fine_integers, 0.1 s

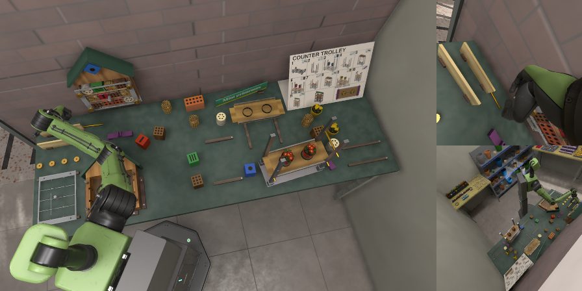R 544 -458 170, -26 -15 -95, 74 -66 -10, 9, tips 17 30 106, 18 64 107, 6 43 74, -10 40 66. Base. Camera -309 -98 1381, 13 -36 -92, -94 -33 -1
54385,-45752,16970,28036,12806,-4716,928,1711,2955,10631,1780,6428,10728,617,4338,7393,-1011,4014,6560,0,0,0

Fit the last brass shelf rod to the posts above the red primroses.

56435,-47317,14905,28392,11657,-3119,889,1714,2868,10601,1748,6382,10793,613,4338,7383,-1011,4015,6551,11,0,-7
